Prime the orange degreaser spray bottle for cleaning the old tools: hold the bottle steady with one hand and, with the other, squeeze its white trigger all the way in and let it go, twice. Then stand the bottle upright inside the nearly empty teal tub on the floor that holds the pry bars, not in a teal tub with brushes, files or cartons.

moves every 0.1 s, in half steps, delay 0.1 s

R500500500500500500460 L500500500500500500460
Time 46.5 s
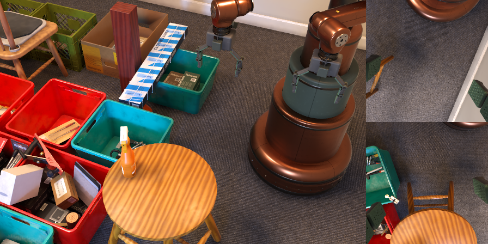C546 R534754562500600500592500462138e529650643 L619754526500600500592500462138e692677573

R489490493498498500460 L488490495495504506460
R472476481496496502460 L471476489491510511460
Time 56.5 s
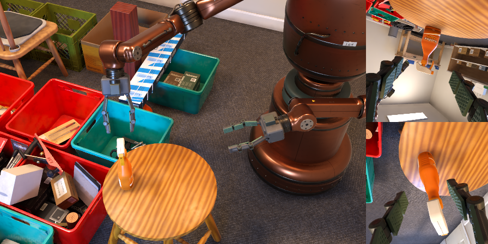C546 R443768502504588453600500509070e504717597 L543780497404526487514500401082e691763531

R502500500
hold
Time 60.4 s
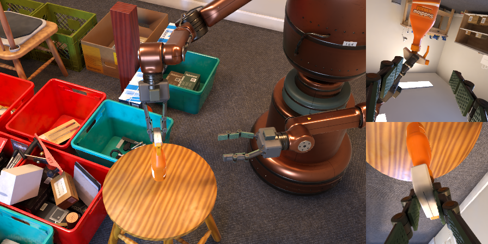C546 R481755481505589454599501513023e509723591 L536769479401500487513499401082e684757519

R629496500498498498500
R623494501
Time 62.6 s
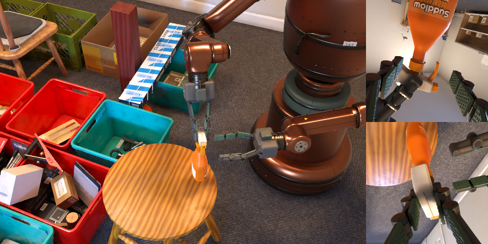C546 R514755481506588453599500513023e515733593 L531769479401500487513500401082e680756519

L411496490
L426498492500498500484
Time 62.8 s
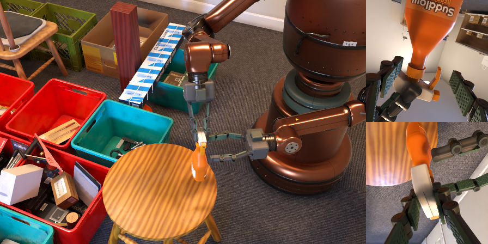C546 R514755481506588453599500513023e515733593 L523769477401500487513500401082e672753518

L456500497
L480500502500498500474
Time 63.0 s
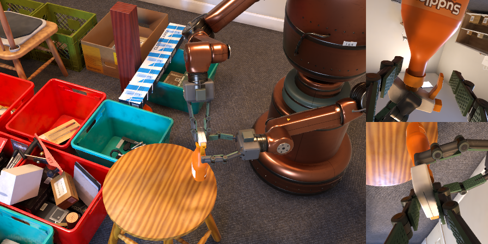C546 R514755481506588453599500513023e515733593 L516769477401499487513500401081e664749518

L495500506
L499498508
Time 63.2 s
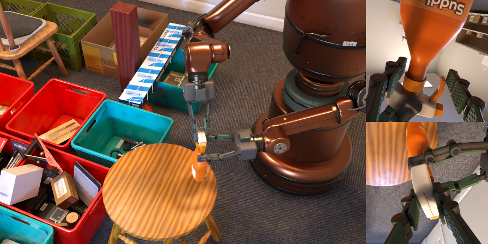C546 R514755481506588453599500513023e515733593 L515769477401499487513500401066e660748519

hold
hold
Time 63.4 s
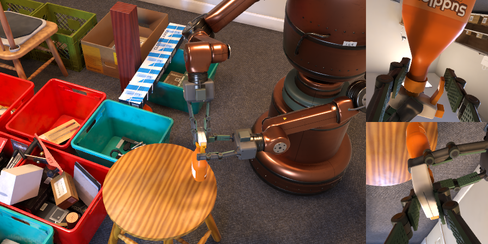C546 R514755481506588453599500513023e515733594 L515769478401500486514501401058e660748520

hold
L502498502498500500490
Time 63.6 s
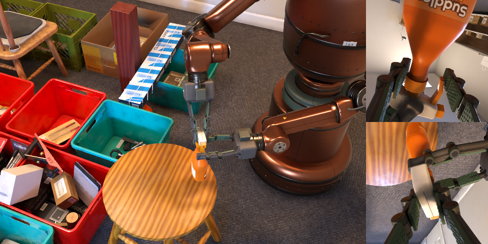C546 R514755481506588453599500513023e515733594 L515769478401500486514501401058e660748520

L502498502498500500490
L502498502498500500490
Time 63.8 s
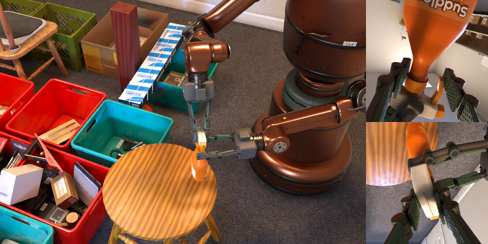C546 R514755481506588453599500513023e515733594 L515769478401500486514501401055e660748520

L500498500498500500490
L500498500498500500490
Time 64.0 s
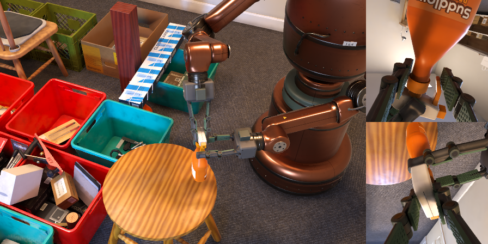C546 R514755481506588452599500513023e515733594 L515769478401500486514501401050e660749520

hold
L502496498498500500490
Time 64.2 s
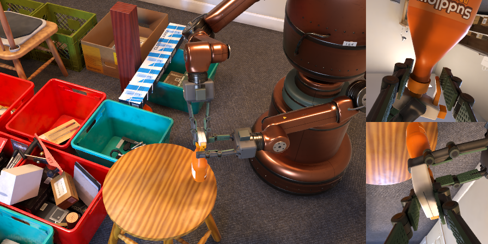C546 R514755481506588452599500513023e515733594 L515769478401500487513501401049e660748520

L502496498498500500490
hold
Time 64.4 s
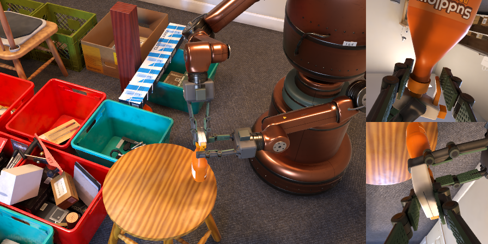C546 R514755481506588452599500513023e515733594 L515769478401500487513501401048e660749520

hold
L500498496498500500508
L501498492498500500514
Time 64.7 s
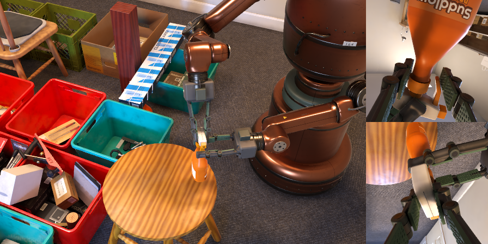C546 R514755481506588452599500513023e515733594 L515769478401500486514501401048e661749520

L501498490
L501496494500500500512
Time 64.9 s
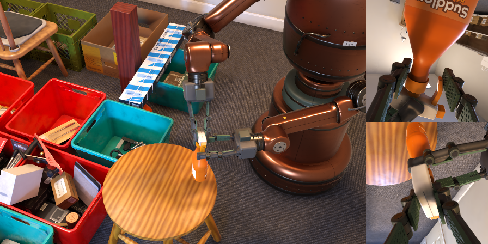C546 R514755481506588453599500513023e515733594 L515769478401500486514500401061e660748520

L502500496500500500500
hold
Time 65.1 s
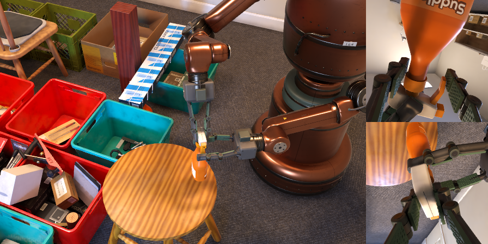C546 R514755481506588453599500513023e515733593 L515769477401500487513500401066e660748519

hold
L502498500500500500493
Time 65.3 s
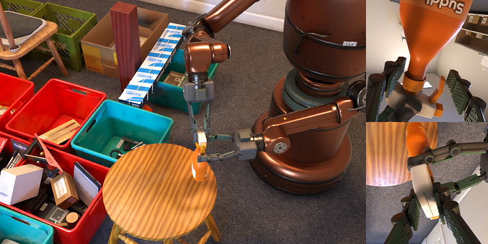C546 R514755481506588453599500513023e515733593 L515769477401500487513500401073e660748519

L502498502
L502498504500500500484
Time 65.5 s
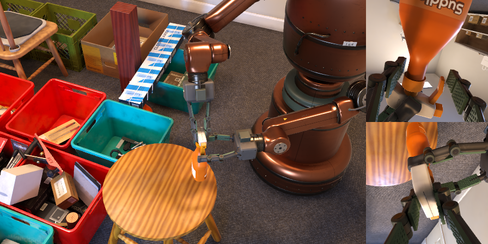C546 R514755481506588453599500513023e515733593 L515769477401500487513500401072e660748519

L499498506
L499500508
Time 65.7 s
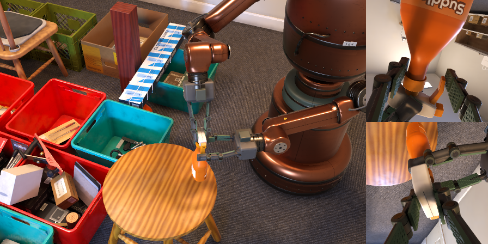C546 R514755481506588453599500513023e515733594 L515769477401500487513500401062e660748519

hold
hold
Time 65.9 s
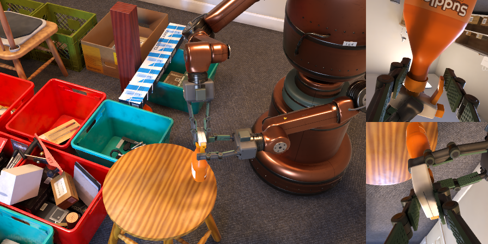C546 R514755481506588452599500513023e515733594 L515769477401500487513501401059e660748519

L500496502498500500497
L500498502498500500490
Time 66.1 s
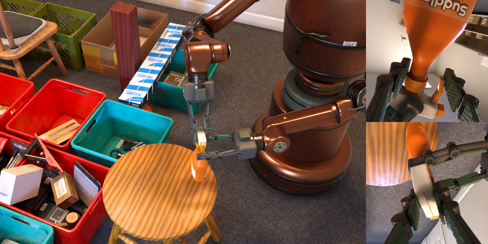C546 R514755481506588453599500513023e515733594 L515769478401500486514501401058e660748520

L500498502498500500490
L502498502498500500490
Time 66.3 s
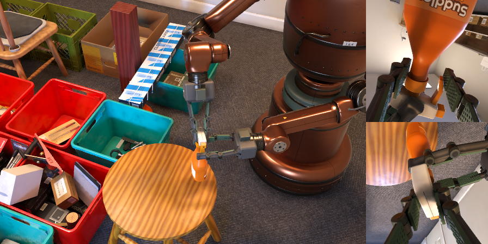C546 R514755481506588453599500513023e515733594 L515769478401500486514501401055e660748520

L502498500498500500490
hold
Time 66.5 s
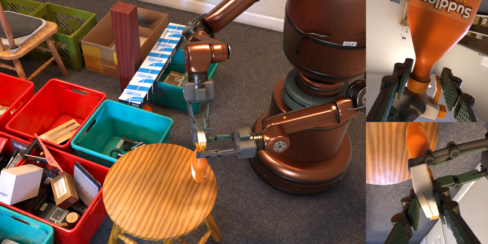C546 R514755481506588452599500513023e515733594 L515769478401500486514501401049e660749520

hold
L500498498498500500490
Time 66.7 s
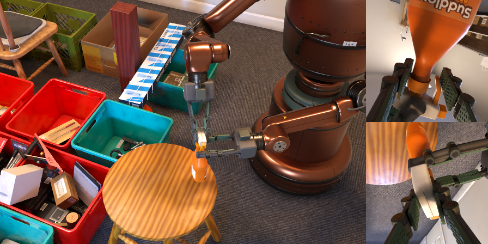C546 R514755481506588452599500513023e515733594 L515769478401500486514501401049e661749520

hold
hold
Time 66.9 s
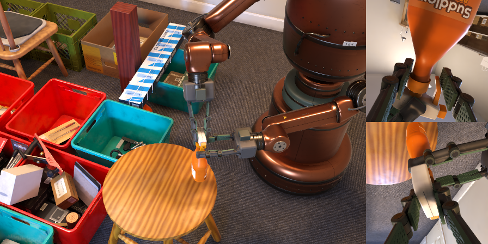C546 R514755481506588452599500513023e515733594 L515769478401500486514501401049e661749520

hold
L500498496498500500508
L501498492498500500513
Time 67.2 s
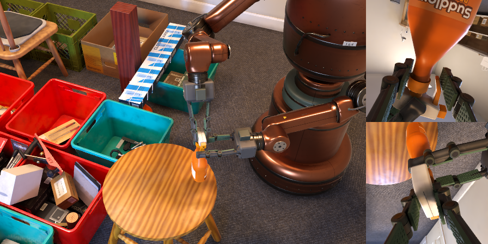C546 R514755481506588452599500513023e515733594 L515769478401500486514501401049e661749520

L501498490
L501496494500502502520
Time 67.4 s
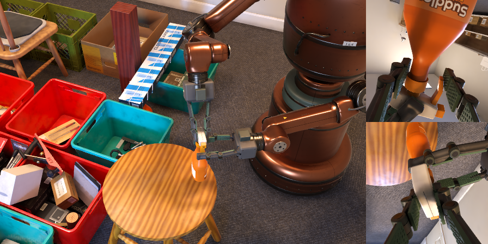C546 R514756481506588454599500513023e515733594 L515769477401500486514501401062e660748520

L502498496500500500500
hold
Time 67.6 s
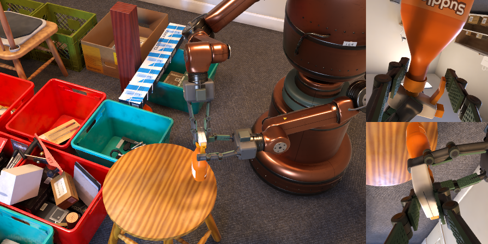C546 R514755481506588453599500513023e515733593 L515769477401500487513500401066e660748519

hold
hold
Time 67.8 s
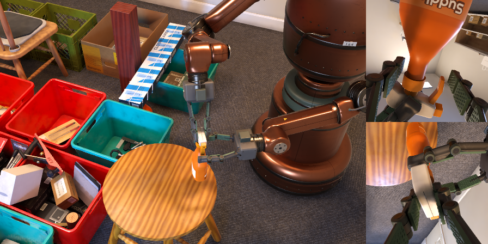C546 R514755481506588453599500513023e515733594 L515769477401500487513500401081e660748519

hold
R498496502 L504500500
R479494504 L520500502
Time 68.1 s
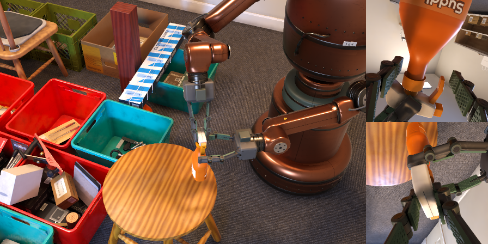C546 R514755481506588453599500513023e515733593 L515769477401500486514500401082e660748519

R455494509 L542498506
R425494526500508500500 L567492509
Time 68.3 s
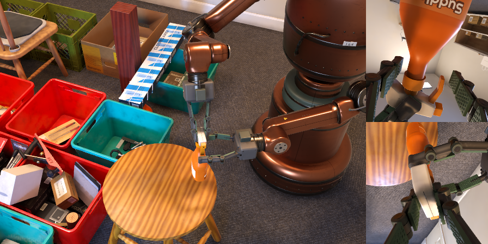C546 R514755481507588453599500513023e515733594 L516769477401500486514500401082e661748519

R407496544500518500500 L585482511
R398496565500530502500 L591464512
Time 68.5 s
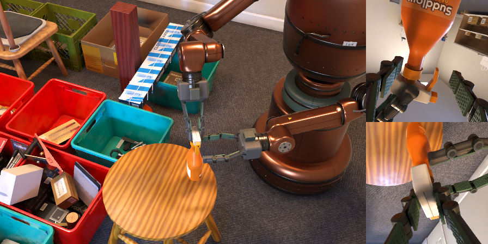C546 R508755482507588453599499513023e513731595 L521769477401500486514500401082e667751519

R399496580500536502500 L589444514
R404496590502540502500e498504572 L575424510
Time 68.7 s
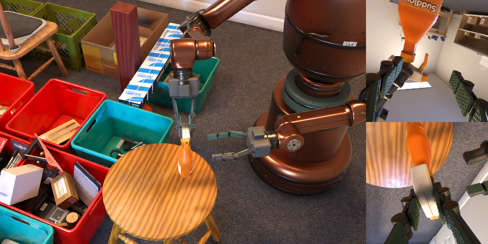C546 R499755487503588453600499505023e512731600 L528767478401501486514500401082e676755520

R407496597502542500500 L561416509
R411496599502542500500 L544422507
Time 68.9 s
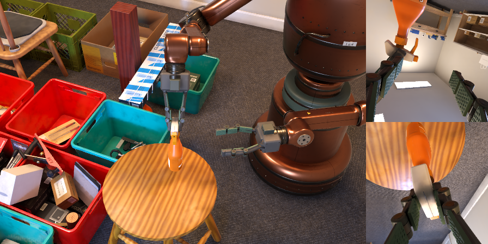C546 R490755495497588453600500493023e512731607 L536761479401501486514500401082e684757520

R413496601500542500500 L532438505
R415496601500540502500 L520460504
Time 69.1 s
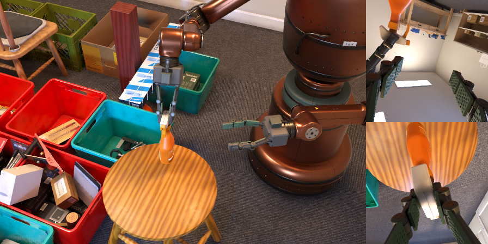C546 R483755503491588454598500481023e512731613 L540754480401501486514500401082e689757519

R415496601500542502500 L510480501
R415496601502540502500
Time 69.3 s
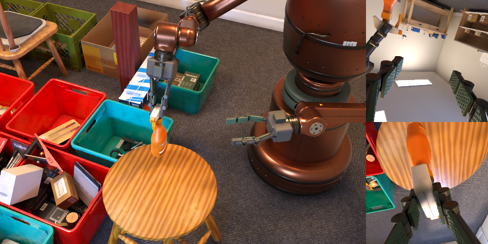C546 R475755512486588455595499469023e513731619 L542750480401501486514500401082e691757518

R415496601500542500500
R415496601500540500500 L500498500
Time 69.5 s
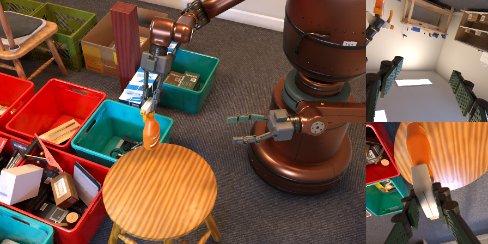C546 R468755520480588457590500457023e513731625 L542749480401500486514500401082e692757518

R415496601500542500500
R415496601502542500500
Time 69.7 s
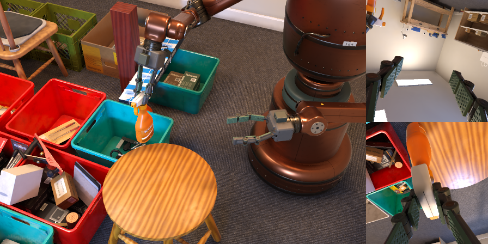C546 R460755529475588460585499447023e514731629 L542749480401500486514500401082e692757518

R415496601502542500500
R415494601500542502500
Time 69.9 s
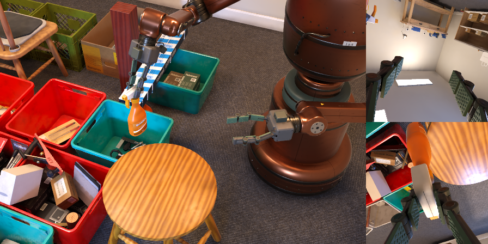C546 R452756538471588463577499437023e515731633 L542749480401500486514500401082e692757518

R415494601500542502500
R415494601500542502500
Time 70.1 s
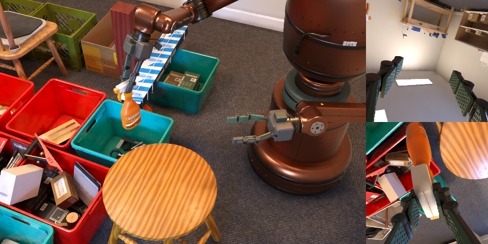C546 R445756546466588467569499428023e515730636 L542749480401500486514500401082e692757518

R415498601502540500500
R415504601502540500500
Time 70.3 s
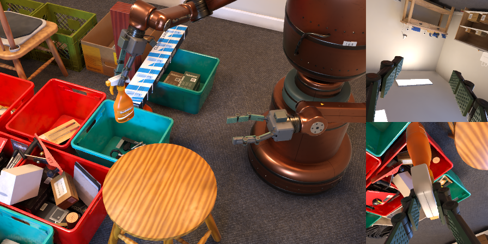C546 R437755555462588471559499420023e516730638 L542749480401500487513500401082e692757518

R417516600500540500500
R424538592500538500500
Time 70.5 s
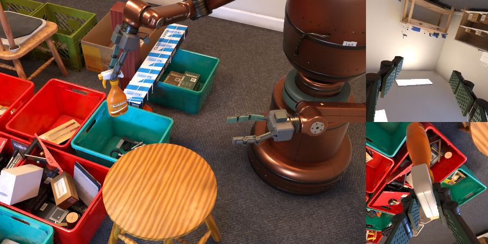C546 R430756564459588477549500413023e516729639 L542749480401500486514500401082e692757518

R433560583500532502500
R447586567502520500500
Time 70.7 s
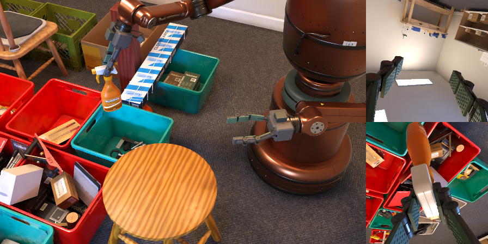C546 R422758572457588481539499408023e516729639 L542749480401500486514500401082e692757518

R461604548
R479618528
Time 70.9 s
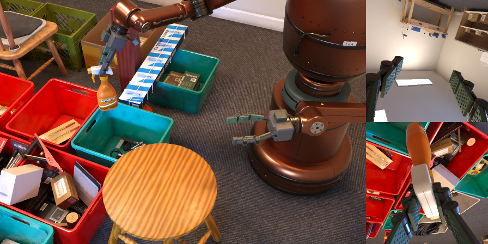C546 R417765579455588485531500405023e517730639 L542749480401500486514500401082e692757518

R491624513500500500500
R500626504
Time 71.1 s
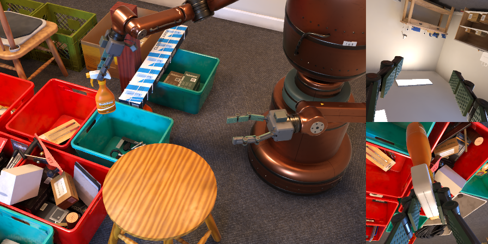C546 R414776582455588486530500405023e518732639 L542749480401500486514500401082e692757518

R504628498
R504628496
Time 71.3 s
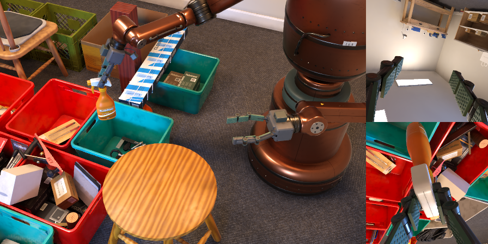C546 R413787583455588486530500405023e520736637 L542749480401500486514500401082e692757518

R504630496
R505628494
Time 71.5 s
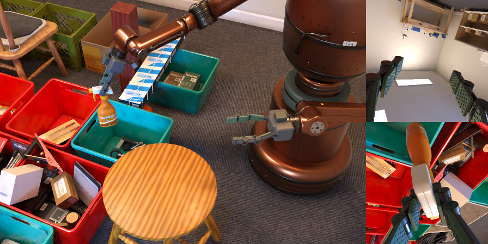C546 R414798583455588486530500405023e522739635 L542749480401500486514500401082e692757518

R504628496
R505626494
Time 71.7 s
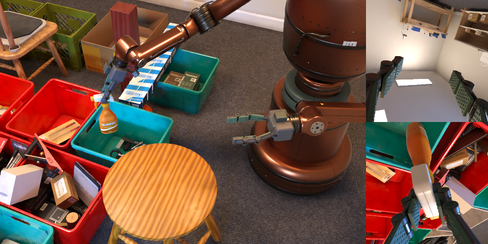C546 R413810583455588486530500405023e523741631 L542749480401500486514500401082e692757518

R504620496
R505604494
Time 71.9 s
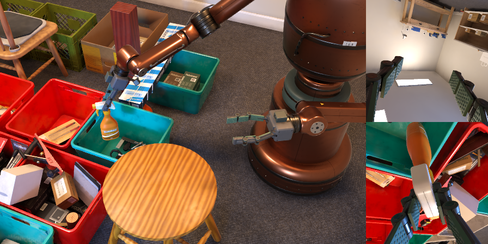C546 R413821583455588485530500405023e524743626 L542749480401500486514500401082e692757518

R504582496
R502546496
